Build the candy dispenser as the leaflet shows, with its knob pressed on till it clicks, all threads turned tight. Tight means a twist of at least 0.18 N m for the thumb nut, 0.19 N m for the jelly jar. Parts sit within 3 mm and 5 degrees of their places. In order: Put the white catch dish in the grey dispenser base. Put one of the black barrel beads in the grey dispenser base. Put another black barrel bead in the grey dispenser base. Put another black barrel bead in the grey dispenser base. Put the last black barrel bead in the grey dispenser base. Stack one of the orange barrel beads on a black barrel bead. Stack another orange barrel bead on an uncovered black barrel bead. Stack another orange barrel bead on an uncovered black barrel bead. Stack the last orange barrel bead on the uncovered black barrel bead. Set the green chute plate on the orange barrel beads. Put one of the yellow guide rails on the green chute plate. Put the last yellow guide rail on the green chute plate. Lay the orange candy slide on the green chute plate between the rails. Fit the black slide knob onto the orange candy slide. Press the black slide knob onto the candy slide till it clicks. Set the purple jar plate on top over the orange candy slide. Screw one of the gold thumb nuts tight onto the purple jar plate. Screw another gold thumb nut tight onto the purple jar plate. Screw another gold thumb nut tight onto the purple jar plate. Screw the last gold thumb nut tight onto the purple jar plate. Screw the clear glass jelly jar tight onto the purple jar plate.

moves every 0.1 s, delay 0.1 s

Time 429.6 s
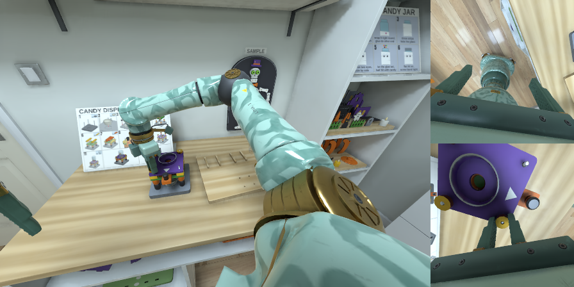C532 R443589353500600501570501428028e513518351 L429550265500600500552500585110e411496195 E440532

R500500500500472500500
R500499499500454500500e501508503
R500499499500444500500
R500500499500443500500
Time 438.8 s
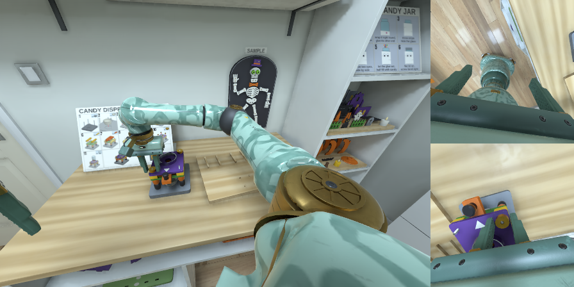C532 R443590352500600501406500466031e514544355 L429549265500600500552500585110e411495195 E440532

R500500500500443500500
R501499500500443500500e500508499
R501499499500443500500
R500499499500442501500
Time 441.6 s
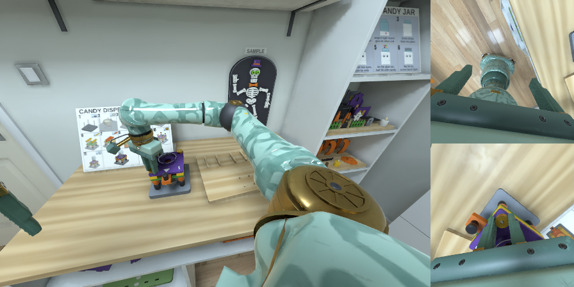C532 R442590353500600502432498573023e514538355 L429550265500600500552500585110e411496195 E440532

R499500500500558500500
R499500500500559500500
R499500500500559500500
R499500500500558500500
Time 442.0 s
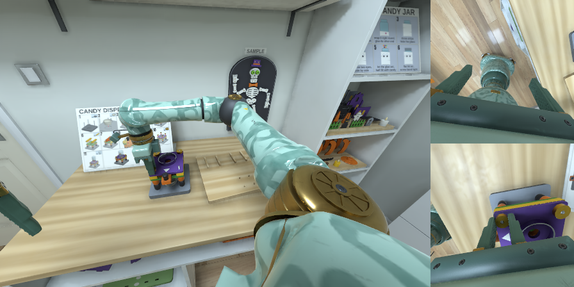C532 R442590353501600502498498600023e514534355 L429550265500600500552500585110e411496195 E440532

R499500500500557500500
R499500501500558500500e499484497
R499500501500558501500
R500500501501559501500
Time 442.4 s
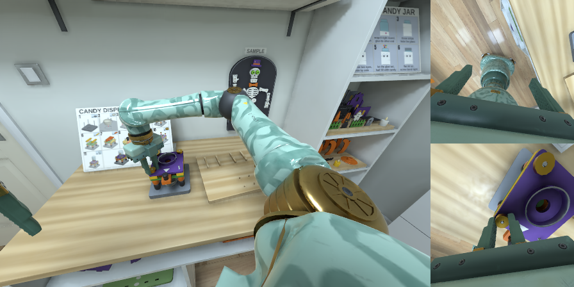C532 R443590353501600501572499569023e514528354 L429550265500600500552500585110e411496195 E440532

R500500501501558500500
R500500501500558500500
R500500501500558500500
R500500501501558500500
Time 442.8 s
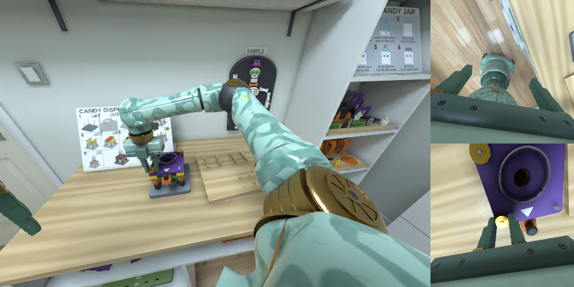C532 R443590352500600501600500493023e513523352 L429550265500600500552500585110e411496195 E440532

R500500501501559500500
R500500501501555500500
R500500501501535500500
hold
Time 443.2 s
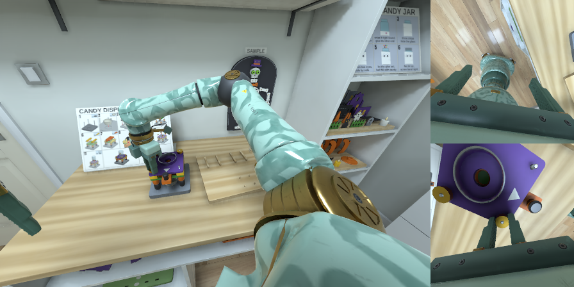C532 R443590352500600501571501429023e513518351 L429550265500600500552500585110e411496195 E440532

hold
hold
R501500501501496500510
R501500501501490500508
R500500501500472500500
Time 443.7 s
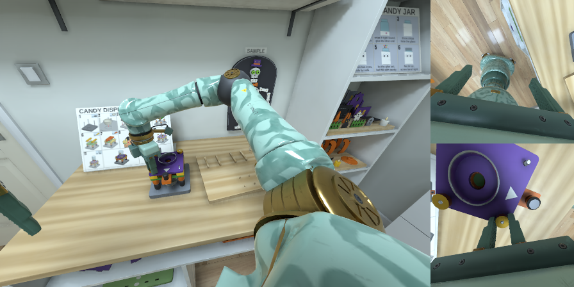C532 R443590353500600501572501430033e513519351 L429550265500600500552500585110e411495195 E440532

R500499500500454500500
R500499500500444500500
R500500499500442500500
R500500499500442500500
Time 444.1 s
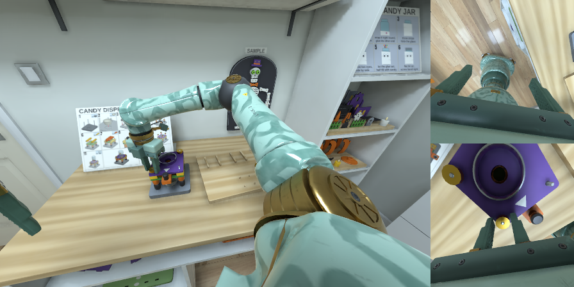C532 R443590353500600501599500488031e514524352 L429550265500600500552500585110e411495195 E440532

R500500500500442500500e500508502
R500499500500443500500
R500499499500443500500
R501500499500443500500
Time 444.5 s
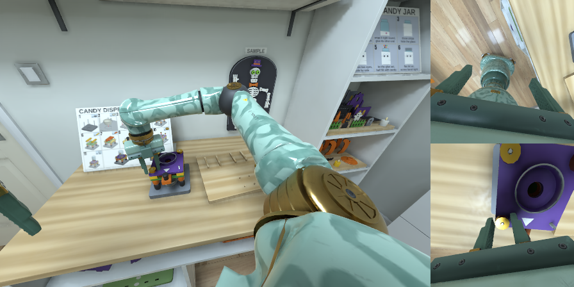C532 R442590353500600501569499572031e514528354 L429550265500600500552500585110e411496195 E440532

R500500499500443500500
R500499499500442500500
R500499499501443500500
R501500499500443500500
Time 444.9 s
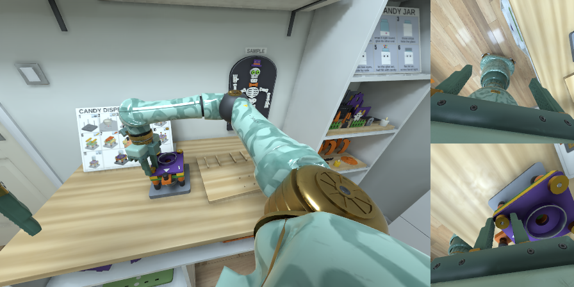C532 R442590353500600501504499600031e514534354 L429550265500600500552500585110e411496195 E440532

R501500499500442500500
R500500500500442500500
R500500500500443500500
R501500499500442500500
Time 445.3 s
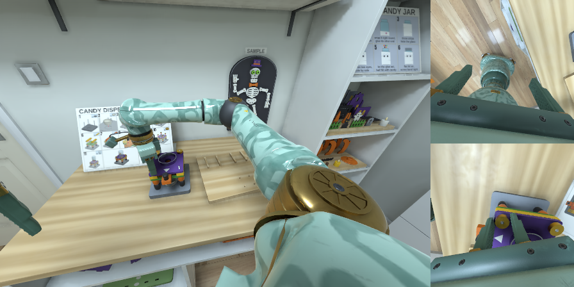C532 R442590353500600502430499571031e514539355 L429550265500600500552500585110e411496195 E440532

R501499499500442500500
R501499499500442500500e499508500
R500500500500443500500
R500500500500442501500
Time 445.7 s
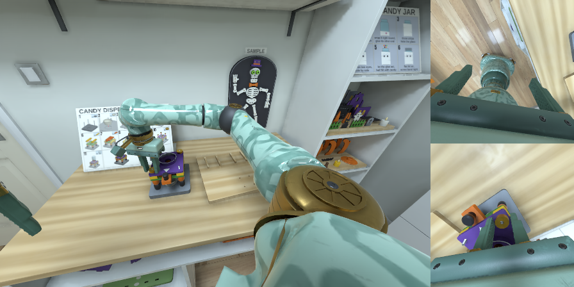C532 R442590353500600502401500487031e514543355 L429550265500600500552500585110e411496195 E440532

R501500499500442501500
R501499499500443500500
R501499500501443500500
R500500500500442500500
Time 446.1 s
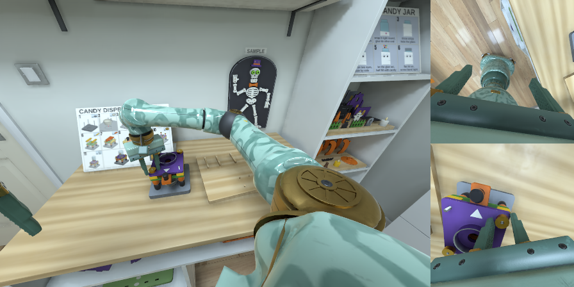C532 R443590352500600501435501424031e514548355 L429550265500600500552500585110e411496195 E440532

R500500500500443500500
R500499500500443500500
R501499500500443500500
R501500499500443500500
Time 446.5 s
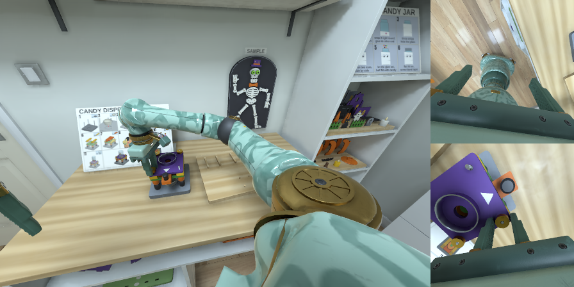C532 R443590353500600501511501401031e513553354 L429550265500600500552500585110e411496195 E440532

R500500499500446500484
R500500500500463500500
R500499500500482500500
R500500500500497500500
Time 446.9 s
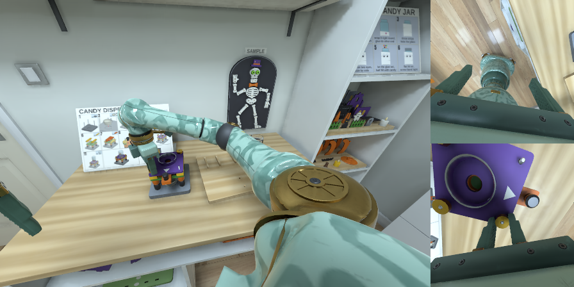C532 R443590353500600501568501427025e511556353 L429550265500600500552500585110e411496195 E440532

R500500500500507500500
R500500500500526500500
R500500500500544500500
R500500500500554500500
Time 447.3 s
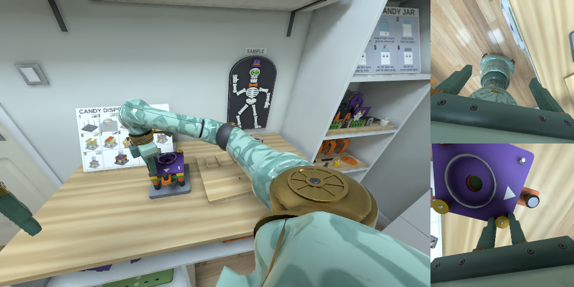C532 R443591353500600501550501413025e512554354 L429550265500600500552500585110e411496195 E440532

R500500500500555500500
R500500500500555500500
R500500500500555500500
R500500500500556500500
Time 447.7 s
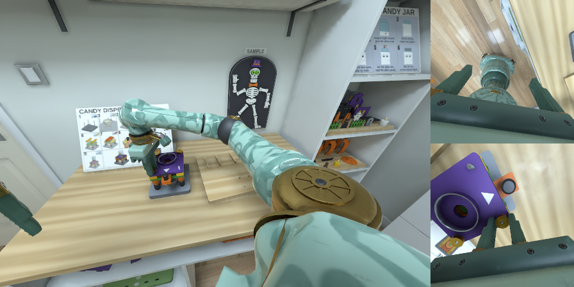C532 R443591353500600501474501403025e513549355 L429550265500600500552500585110e411496195 E440532

R500500500500555500500
R500501500500555500500
R500501500500556500500
R500501500500556500500
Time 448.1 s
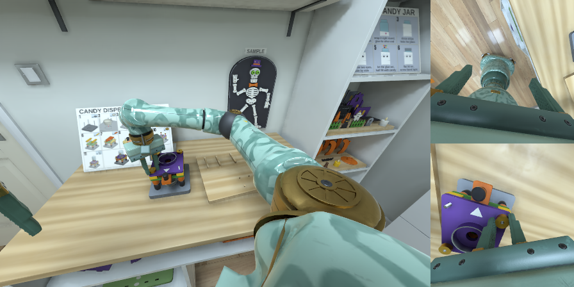C532 R443591353499600502413500450025e514545355 L429550265500600500552500585110e411496195 E440532

R500501500500555500500
R500501500500555500500
R500501500500556500500
R500501500500556500500
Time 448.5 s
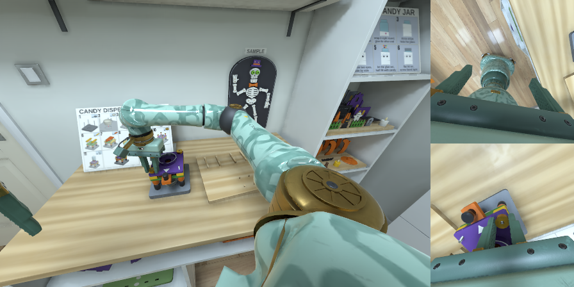C532 R442591353500600502404499528025e514540355 L429550265500600500552500585110e411496195 E440532

R500501500500555500500
R500501500500555500500
R500501500500556500500
R500501500500556500500
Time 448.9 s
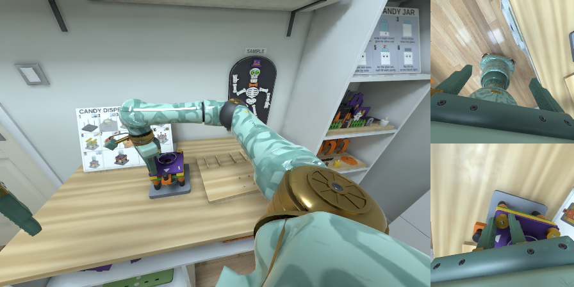C532 R442591353500600502452498588025e514536355 L429550265500600500552500585110e411496195 E440532

R500501500500552500500e498486498
R500501500500533500500
R500501500500514500500
hold
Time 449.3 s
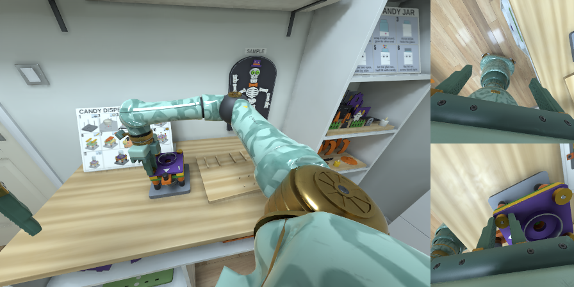C532 R442591353500600502508498600025e514533355 L429550265500600500552500585110e411496195 E440532

hold
R500501500500520500500
R500501501500536500500
R500501501500529500500
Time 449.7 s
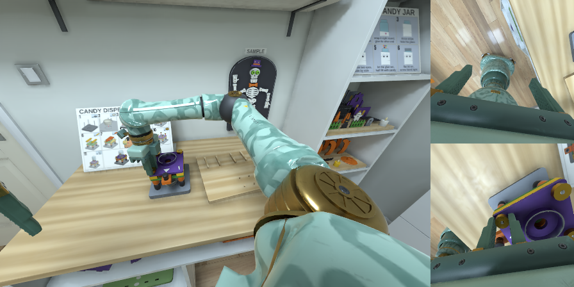C532 R442591353500600502527498596025e514531354 L429550265500600500552500585110e411496195 E440532

R500501501500513500500
hold
hold
R500501500500519500500
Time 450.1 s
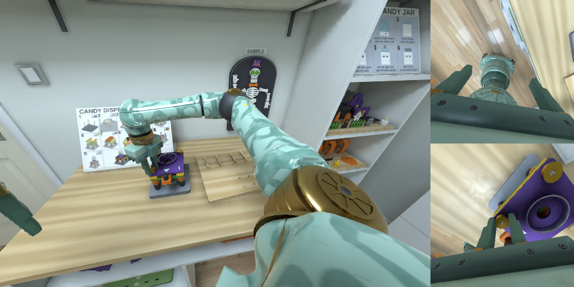C532 R442591353500600501544499590025e514531354 L429550265500600500552500585110e411496195 E440532

R501501500500539500500
R501501500500548500500
R501500500501546500500
R500500501501530500500
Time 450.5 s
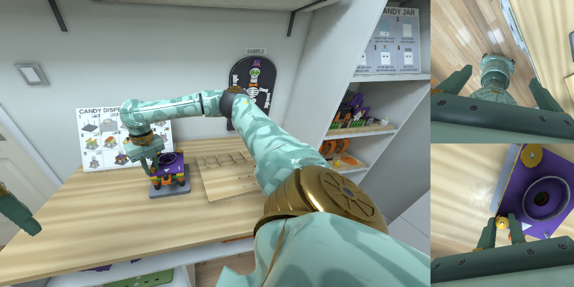C532 R442591353500600501582499557024e514528353 L429550265500600500552500585110e411496195 E440532

hold
hold
R500500500500502500500
hold
